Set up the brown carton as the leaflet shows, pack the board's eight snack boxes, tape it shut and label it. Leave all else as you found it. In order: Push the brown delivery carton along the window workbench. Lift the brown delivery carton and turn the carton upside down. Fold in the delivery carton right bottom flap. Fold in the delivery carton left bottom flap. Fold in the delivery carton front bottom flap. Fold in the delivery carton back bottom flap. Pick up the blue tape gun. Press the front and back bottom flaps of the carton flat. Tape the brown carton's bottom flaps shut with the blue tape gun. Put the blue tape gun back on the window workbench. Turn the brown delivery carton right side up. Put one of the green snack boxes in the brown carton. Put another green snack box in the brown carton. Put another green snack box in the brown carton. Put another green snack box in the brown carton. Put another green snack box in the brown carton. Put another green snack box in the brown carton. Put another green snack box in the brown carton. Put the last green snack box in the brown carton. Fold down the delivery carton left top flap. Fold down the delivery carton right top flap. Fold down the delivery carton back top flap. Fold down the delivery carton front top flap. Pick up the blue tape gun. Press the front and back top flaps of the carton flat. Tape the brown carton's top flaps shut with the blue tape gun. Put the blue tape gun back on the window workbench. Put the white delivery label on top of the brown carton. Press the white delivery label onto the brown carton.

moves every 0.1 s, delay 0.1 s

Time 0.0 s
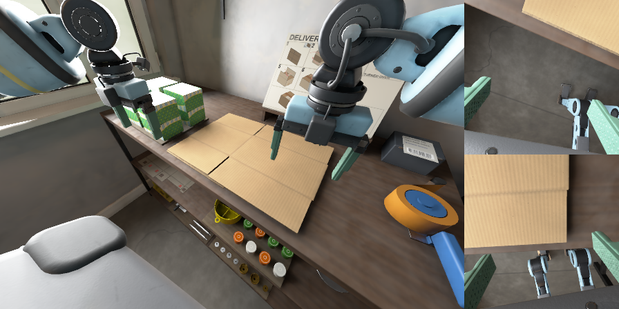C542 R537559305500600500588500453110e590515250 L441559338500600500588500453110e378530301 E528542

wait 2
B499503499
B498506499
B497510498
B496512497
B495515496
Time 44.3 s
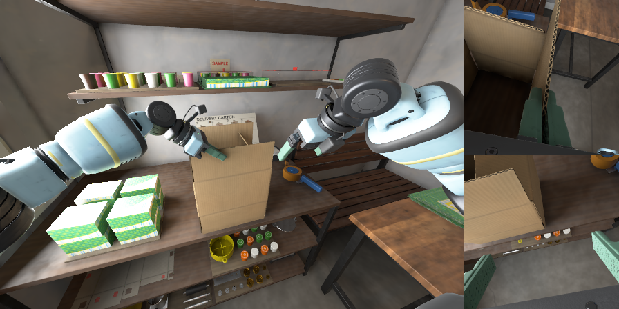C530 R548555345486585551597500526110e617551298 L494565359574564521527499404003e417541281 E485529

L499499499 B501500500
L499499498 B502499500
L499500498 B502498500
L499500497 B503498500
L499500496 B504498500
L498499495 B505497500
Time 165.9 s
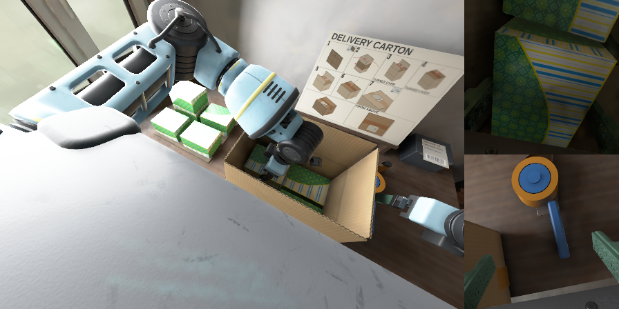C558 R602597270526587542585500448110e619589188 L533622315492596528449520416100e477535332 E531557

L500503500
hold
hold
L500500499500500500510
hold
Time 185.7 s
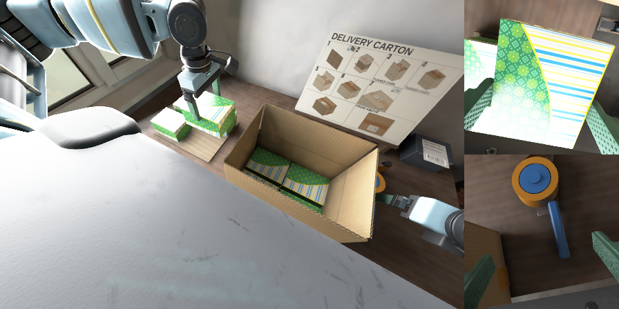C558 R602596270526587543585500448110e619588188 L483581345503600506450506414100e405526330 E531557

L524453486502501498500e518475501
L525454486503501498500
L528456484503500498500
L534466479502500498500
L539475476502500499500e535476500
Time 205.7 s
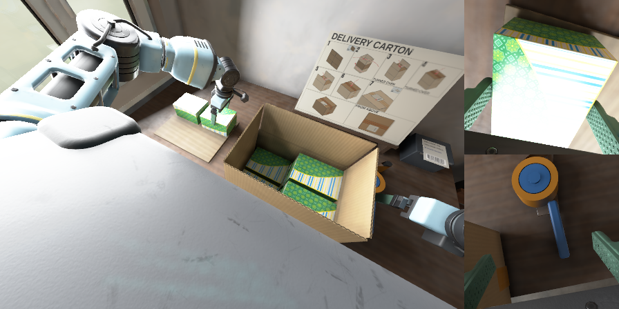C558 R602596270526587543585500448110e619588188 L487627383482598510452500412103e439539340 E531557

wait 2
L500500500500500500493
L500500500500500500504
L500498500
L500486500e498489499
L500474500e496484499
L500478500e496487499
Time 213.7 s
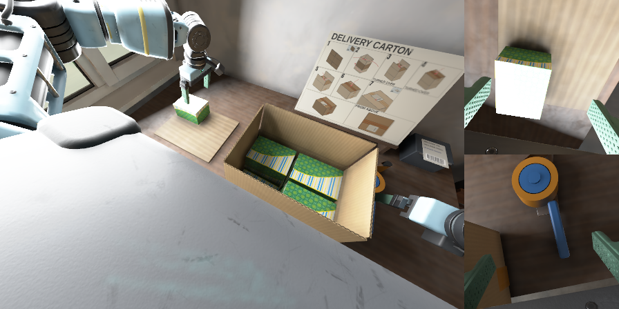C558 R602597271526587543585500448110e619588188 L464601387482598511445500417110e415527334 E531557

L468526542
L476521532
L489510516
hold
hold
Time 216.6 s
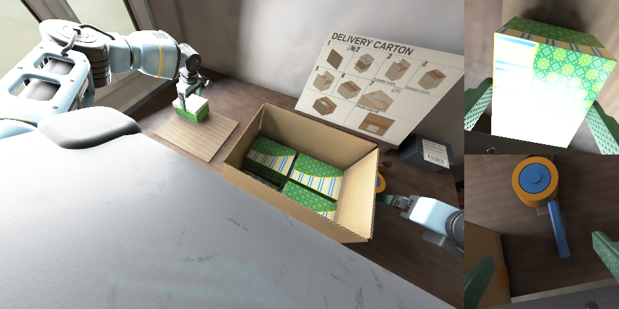C558 R602596270526587542585500448110e619588188 L452623402482598510449500414100e421541337 E531557

L500495500
hold
hold
L497485481
L494470462e461478485
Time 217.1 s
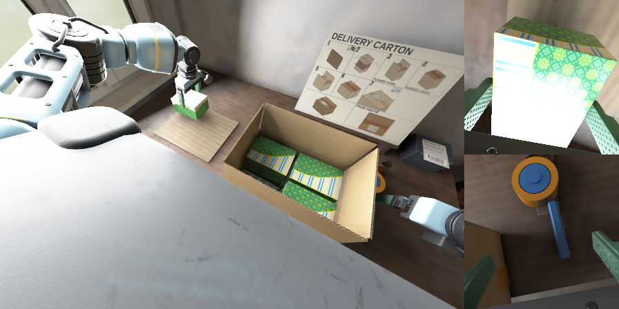C558 R602596270526587542585500448110e619588188 L452620402482598510449500414100e420539337 E531557

L497462454e461477483
L505462455499500500500e471483485
L515463460498500501500e486485491
L523463465497500501500e499484497
L529464468497500501500
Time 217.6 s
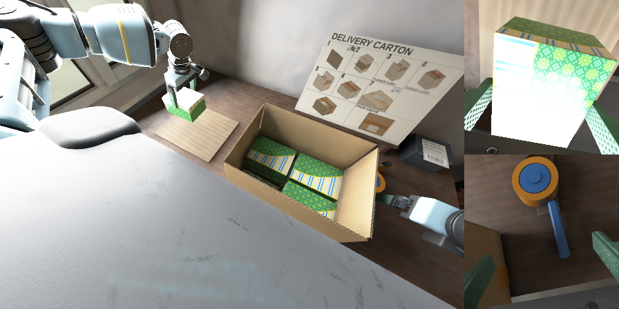C558 R602596271526587543585500448110e619588188 L454602381482598510449500414100e404530330 E531557

L532464469498500501500
L534463470498500501500
L533465470498500502500
L533465471498500502500e522479503
L533465471497500501500e524477502
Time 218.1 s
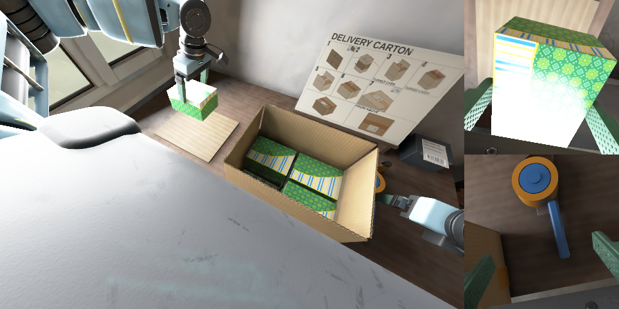C558 R602596270526587543585500448110e619588188 L470583364479598507449495414100e411521331 E531557

L533464471497500501500e526477501
L533464471498501501500e527478500
L532466470498501501500e528479499
L533465470498500501500e529478497
L533469468498500501500e531479496
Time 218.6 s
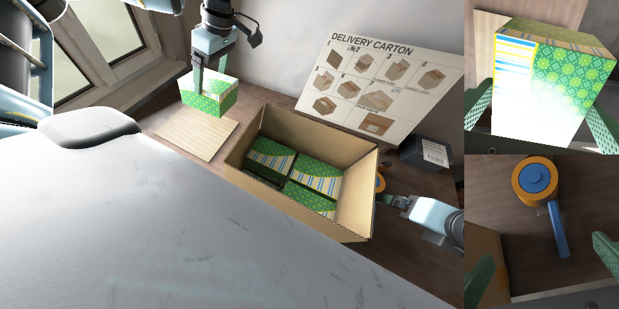C558 R602596271526587543585500448110e619588188 L487565349477597503449490415100e424510332 E531557

L533475465498500501500e533481495
L532481460498500501500
L532489456497500502500
L531495455497500502500e534490494
L530498454497500501500e534490492
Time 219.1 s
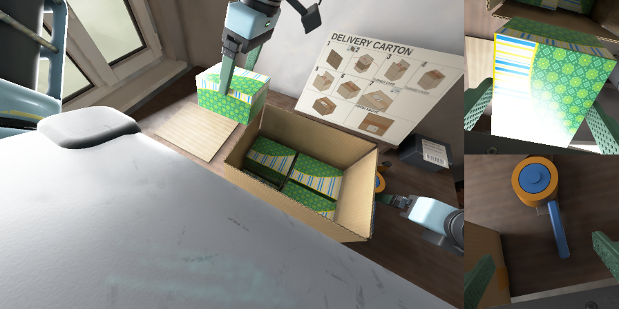C558 R602597271526587542585500448110e619588188 L505553329475597499449486415100e442500329 E531557

L530499454498500501500e534490490
L529501453498500501500e536492489
L527509456498500501500e535497490
L522520461497500501500e532503493
L511535474e521510500
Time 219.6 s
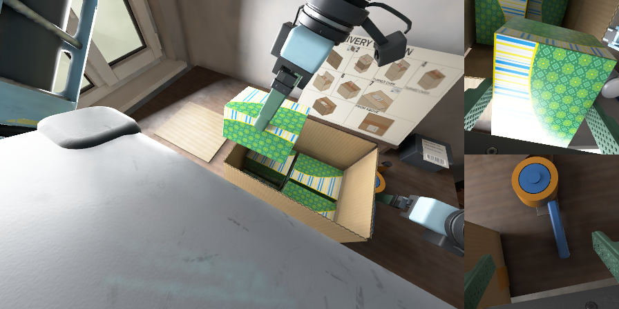C558 R602596270526587542585500448110e619588189 L520553304472596495450481416100e461496324 E531557

L500547487e510516507
L494553495e507522511
L494552497e507522510
L496549498e508521508
L498547499e509521507
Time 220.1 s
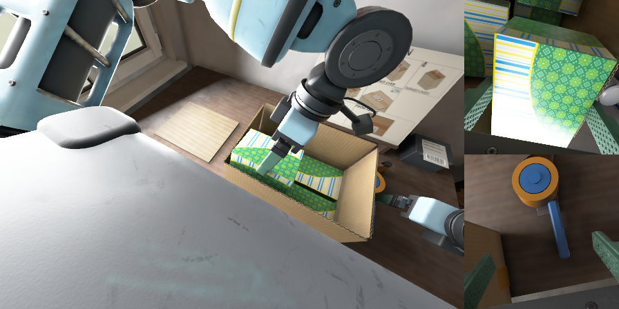C558 R602597271526587543585500448110e619588188 L522578296472596493450480416100e468505326 E531557

L499543500
L499540500
L499533500
L499524499
L500513499
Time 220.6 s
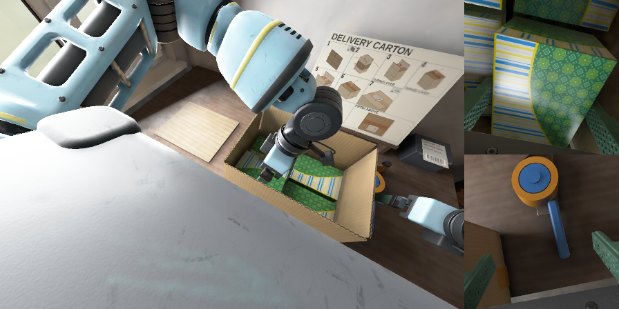C558 R602597271526587542585500448110e619588188 L521601296472596494449480416100e473517330 E531557

hold
hold
hold
L499501500499500501510
hold
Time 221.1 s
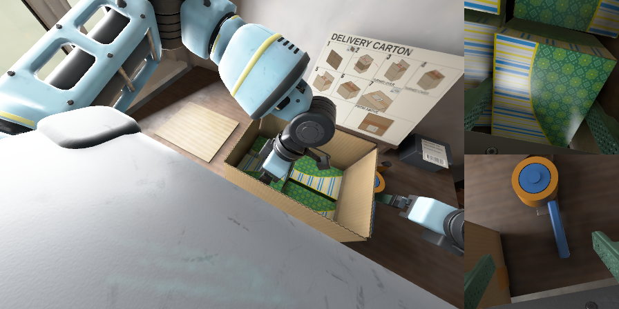C558 R602597271526587543585500448110e619588188 L521604296473596495449481416100e474518330 E531557

hold
L499502500
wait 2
L499500500
L503489501e498493499
L506475502498499499500e495485497
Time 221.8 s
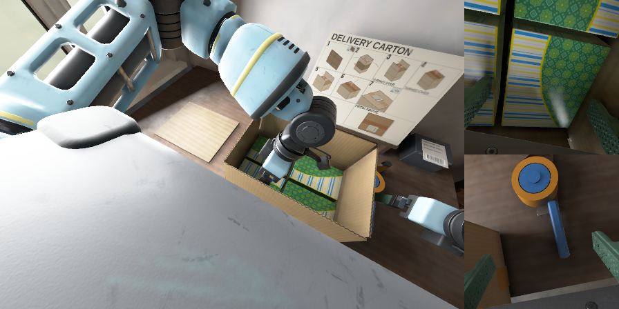C558 R602597271526587542585500448110e619588188 L522603296473596495449481416109e474518330 E531557

L509462502496499493500
L510456503495499486500
L510455503495498483500
L509455503495498482500e462486504
L505458503495498482500e458489504
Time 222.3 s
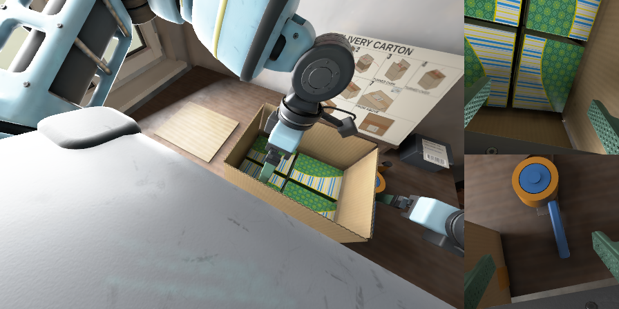C558 R602596270526587543585500448110e619588188 L526582297493599487448486416110e463510331 E531557

L499462504495498481500e454497505
L487472505495498481500e445506506
L475480507495498481500e435513504
L466487508495498482500e426520500
L464491508495499483500e427525494
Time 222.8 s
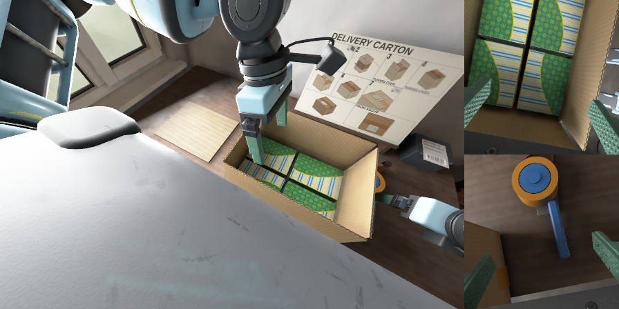C558 R602596271526587543585500448110e619588188 L520566300528594479448497415110e435510333 E531557

L476496504497499489500
hold
hold
hold
hold
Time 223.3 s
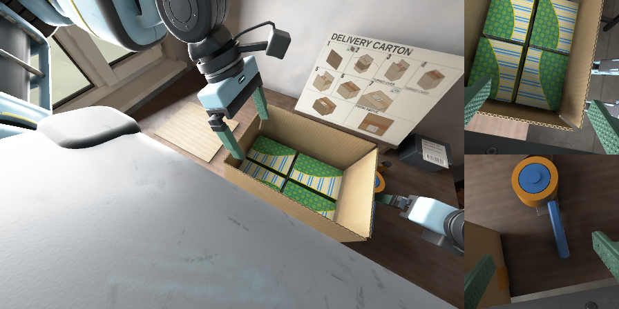C558 R602597271526587543585500448110e619588188 L512564302541588476449501414110e414517332 E531557

hold
L499500501
L499500501
hold
hold
R494485502497500501500 L492502504499500500460
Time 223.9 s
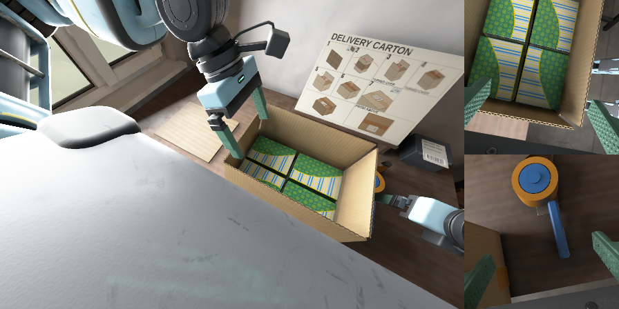C558 R602597271526587543585500448110e619588188 L512564302540588476449500414110e414517332 E531557

R488470504495499503500e509485537 L485503509499500500460
R485463507494499504500e519464537 L482504512500500500460
R485464506493500504500e523448531 L482504511500500500460
R486463505493500504500e519443528 L483504510500500500460
R482465508492499505500e512446531 L483507511500500500460
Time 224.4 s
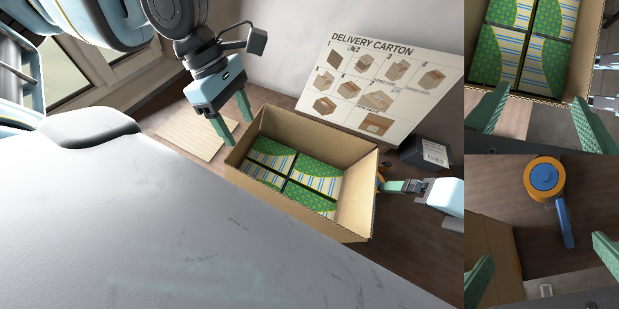C558 R597583273522591535586500448110e625575203 L505566306540588476449500414063e407521329 E531557

R473468516491499506500e503449540 L482510511500500500460
R466476524491500506500e494456546 L486513509500499500466
R461487531492500505500e487462547 L494516505
R461501532492500505500e485468542 L501519500
R465512530493500505500e485473533 L504520498
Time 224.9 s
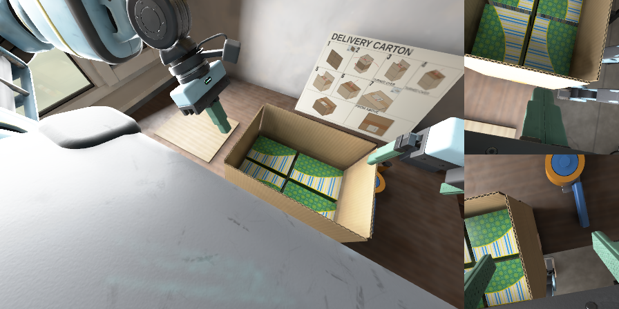C558 R582569283513597521586499449110e626550225 L498572311541588476449500414000e399527326 E531557

R474522523496500503500e489480520 L505519497
R486530512499499502500e496490506 L505518497
R495530504500499501500e501502499 L504516497
R499517501
R500504500
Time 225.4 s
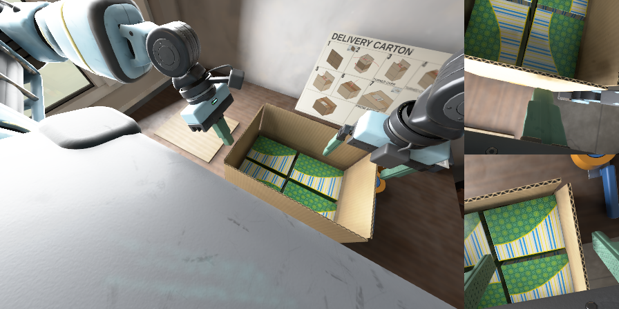C558 R570580292508599513586499449110e621541234 L500582309541588476449500414000e401529328 E531557

hold
hold
hold
hold
L501500500
L502500500
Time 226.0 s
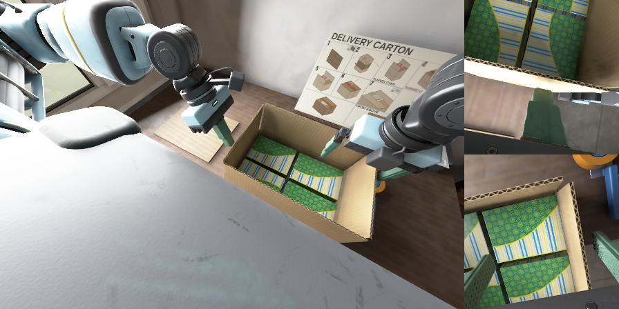C558 R570581293508599514586500449110e621542234 L500582309541588476449500414000e401529328 E531557

hold
hold
hold
R484500510499500501500 L516505490
R469500519498500501500 L532510481e538490517
R465505521497500502500 L534517481
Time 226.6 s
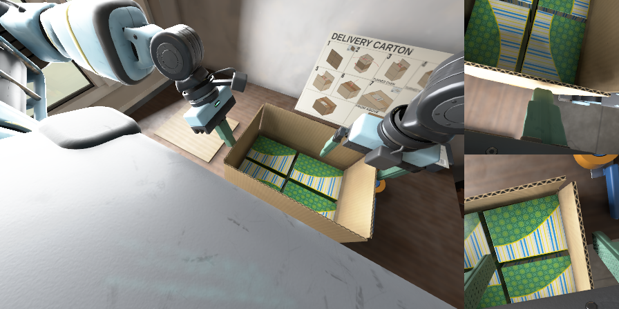C558 R567581294508599513586500449110e620542237 L503582308541588476450500414000e404529330 E531557

R468509519497500502500 L527521485
R471516517497500502500 L520527488500500500500
R473521515498500502500 L514531491
R478528513498500502500 L507532495
R483532510498500502500 L501529499e508511503
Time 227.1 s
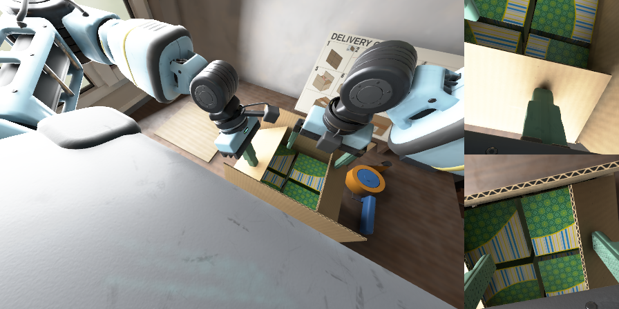C558 R551587304505600507586499449110e607545251 L516594300541588476449500414000e423530337 E531557

R491535506499500502500 L498519501
R498535502
R502524499500500501500 L498504501
R502509499
hold
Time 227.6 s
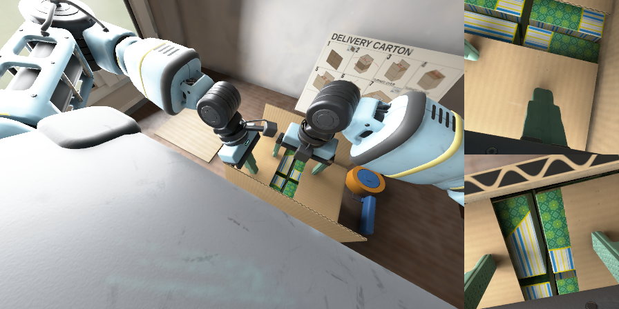C558 R547603306503600505586500449110e604554254 L517602299541588476449500414000e425533338 E531557

hold
L498478501495500501500
L495456501490500503500
L494446501489500503500
L494447498488500503500
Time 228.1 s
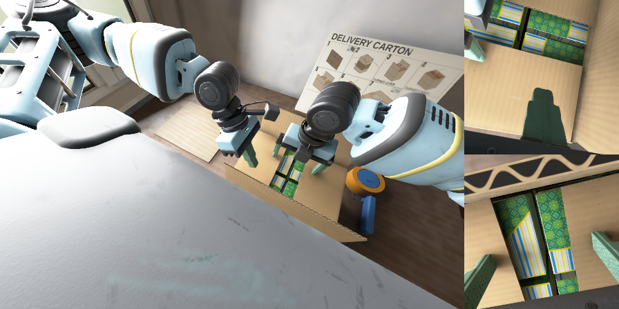C558 R547603306503600505586500449110e604554253 L515590300538587468450491414000e422530337 E531557

L494450492487500504500e493487496
Re501497500 L493457482486500505500e497486496
L492474466487500506500e501490499
L492490454489500506500e508494501
L492503450490500506500e512499503
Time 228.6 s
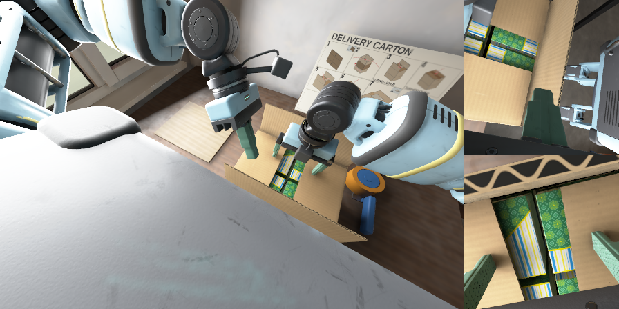C558 R547603306503600505586500449110e604553253 L511570289532580450452468418000e419523335 E531557

L493508455491500505500e511501504
L495517471494500503500e509507504
L498524489e505511504
L502523506502500498500e500509502
L505517517506500496500e497504500
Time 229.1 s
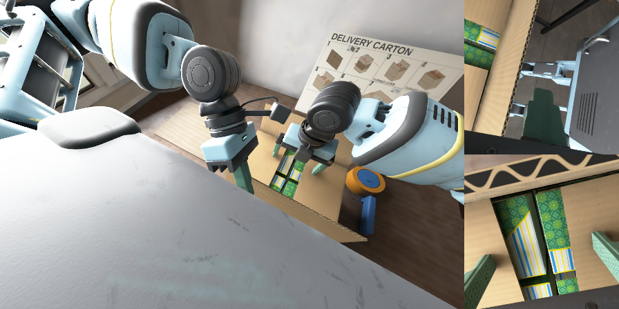C558 R547603306502600505586500449110e604552253 L509577274527577442454457422000e424525336 E531557

L508509527511500494500
L507506531514500492500
L505508530515500491500
L502511526516500491500
L500515525515499492500
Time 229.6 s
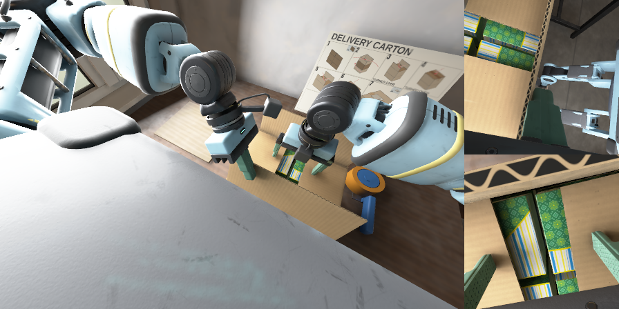C558 R547603306502600505586500449110e604553254 L512583287538583459450482416000e420526336 E531557

L500519526514499493500
L502526524509500496500e496507500
L505531520504500499500
L504534513
L502532507
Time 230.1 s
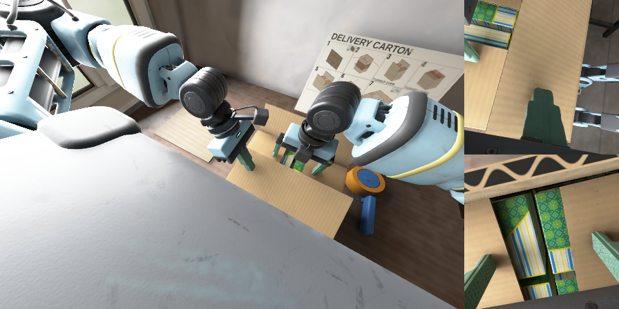C558 R547603306502600505586501449110e604553254 L514594298546584473449500414000e417529335 E531557

L499521503
hold
L498504500
hold
hold
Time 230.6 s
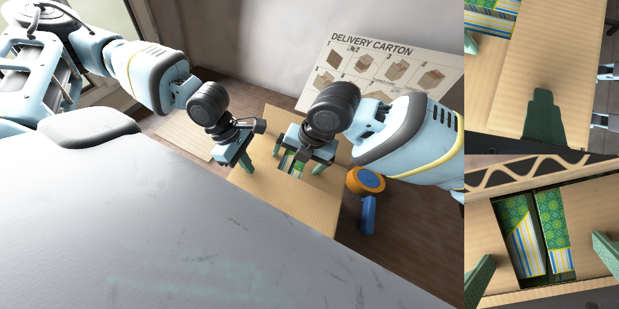C558 R547603306502600505586500449110e604553254 L514601299546585473449501414000e418534336 E531557

R506481500506500496460
R511459500513500492460
R513448500517500490460
R512451500517500490471
R511458502516500490500e507471493
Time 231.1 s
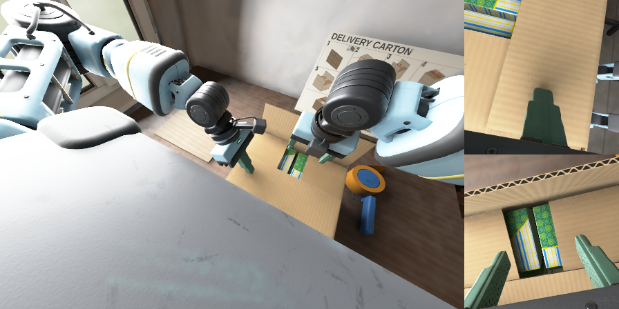C558 R551586306514596524586500449067e607545252 L514601299546585473449501414000e418534336 E531557

R511467504516500490500e506476493
R512475506516500490500e504483494
R512481507516500491500e504489494
R514486511516500491500e504492494
R517489517516500490500e505494494
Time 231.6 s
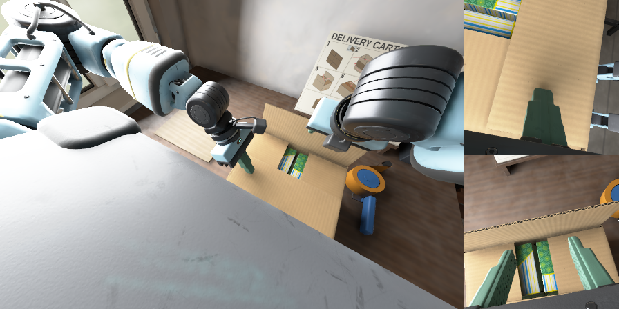C558 R558571309530581551586500449060e610534248 L514601299546585473449501414000e418534336 E531557

R522495530516500490500e504500496
R526502539514500492500e504507497
R521514532505500498500e503511498
R512523518495500503500
R503526505489500506500
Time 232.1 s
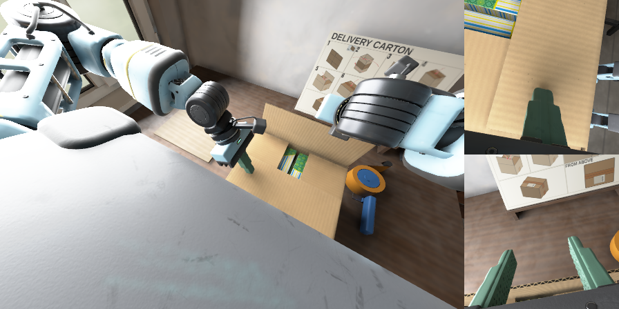C558 R568573323538566564586500449060e612535246 L514601299546585473449500414000e418534336 E531557

R496524496487500507500
R490514485489500507500
R486506476491500506500
R482505469490500506500e501498499
R480508466488500507500e500499500
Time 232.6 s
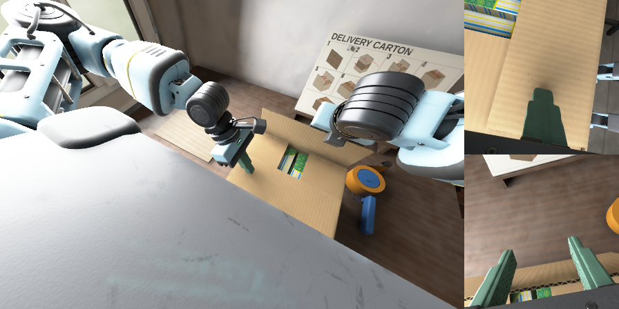C558 R565581317529582550586500449060e612539246 L514601299546585473449500414000e418534336 E531557

R480513468486499508500e500505500
R483519472484499509500e499511501
R486526477483499510500e499515501
R490532483482499510500
R494535490482499510500
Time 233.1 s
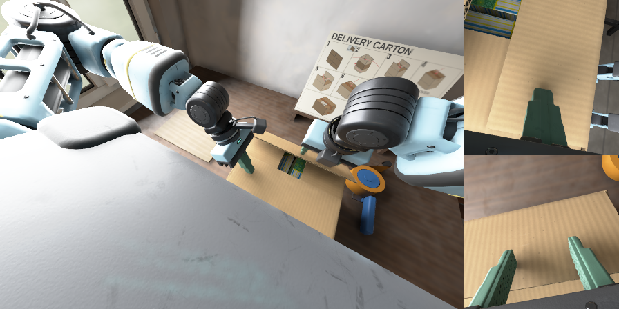C558 R556590302515595526586501449060e613542246 L514601299546585473449500414000e418534336 E531557

R497534496483500509500
R500523499490500505500
R501510501
hold
hold
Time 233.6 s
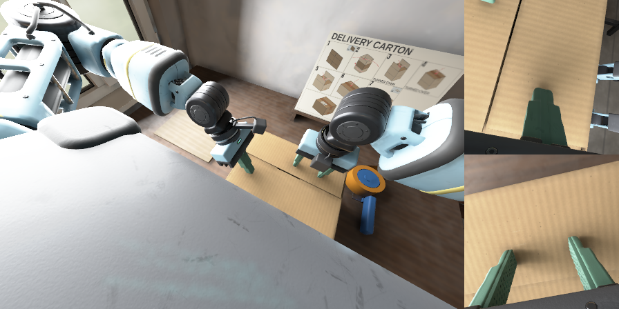C558 R555601300504600508586500450060e612550247 L514601299546585473449501414000e418534336 E531557

R502486502500500500510 L499489499
R503470502 L497475498
R506460502 L493467496500500500500e488483494
R511459501e503475497 L488465493e484482492
R519459499499500500500 L485464492e480485490
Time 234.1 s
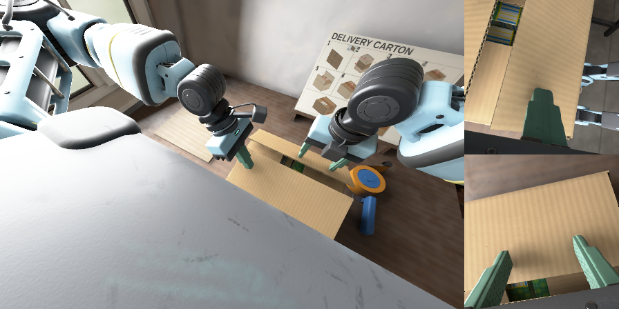C558 R557588301504600508586500450070e612545246 L512590298546585473449500414000e415529335 E531557

R527463495 L485464492e480487490
R537476488498500501500 L486465494e483489490
R546488482498500501500e512495481 L489466496e485489490
R550497478497500501500e524504463 L494478498
R551505477497500502500e524507459
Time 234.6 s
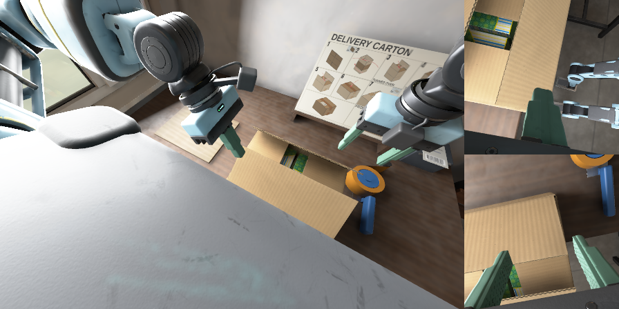C558 R575575295503600505586499450070e620537236 L505572295546585473449500414000e406522329 E531557

R551507478498501502500
R549514479497501501500 L500501500
R545523483498500501500
R540534488
R533544493499500500500
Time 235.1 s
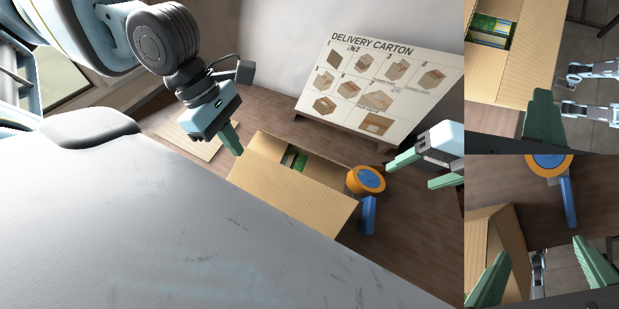C558 R601582284500600501586501449070e630542215 L505571295546585473449500414000e405522329 E531557

R526549497e502517487
R522552500e501515490
R521552500500501499500e500517492
R520553500
R518548500
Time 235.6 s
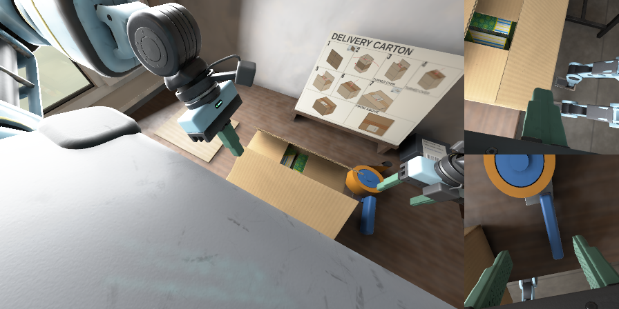C558 R614609283500600500586500449070e631551208 L505571295546585473449500414000e405522329 E531557

R511530500
R504511501
hold
hold
R499499500
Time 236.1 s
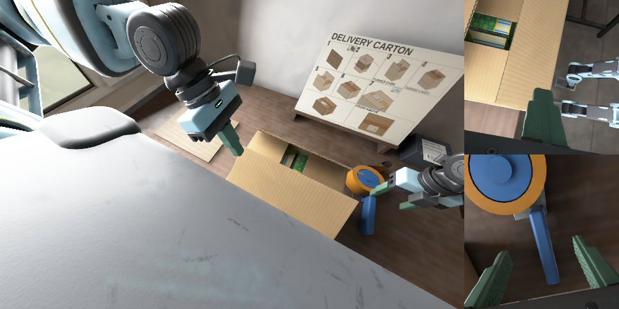C558 R618620283500600500586500448070e630557207 L505571295546585473449500414000e405522329 E531557

Re499507499
Re497516498
Re495521498
Re495521499
R500501500e494521499
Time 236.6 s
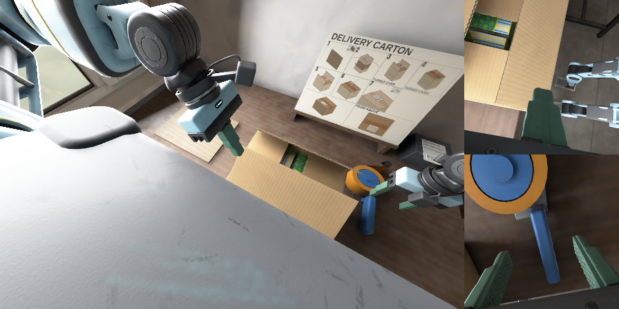C558 R618620283500600500586500449070e629562206 L505571295546585473449500414000e405522329 E531557

Re493522500
Re492521501
Re491522501
Re490522502
Re489522503
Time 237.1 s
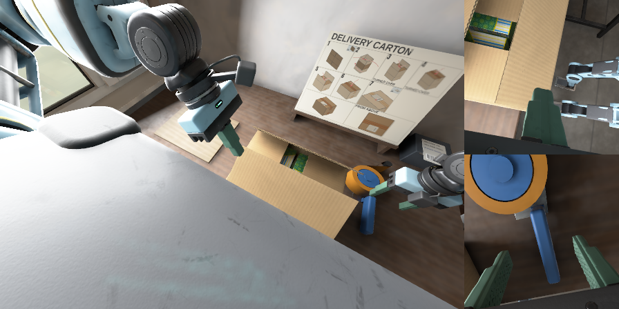C558 R618620283500600500586500448070e625574207 L505571295546585473449500414000e405522329 E531557

Re488522504
Re487522504
Re488519504
hold
hold
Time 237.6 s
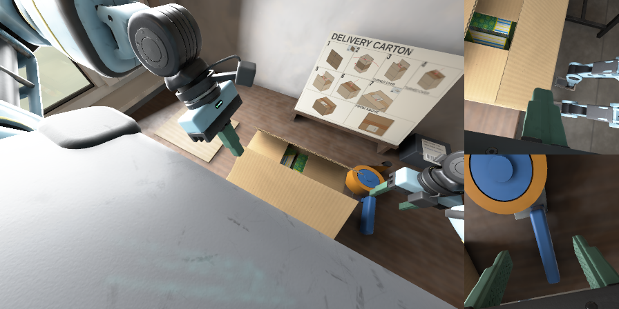C558 R618620283500600500586500448070e619585208 L505571295546585473449500414000e405522329 E531557

hold
R500518501e502499497
R501536503e500503496
R501540502
R500533502
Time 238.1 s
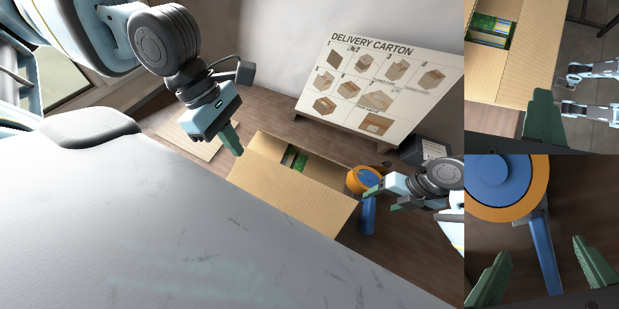C558 R618629284500600500586500448070e619586207 L505571295546585473449500414000e405522329 E531557

R500529501
R500525500
R500515500
hold
hold
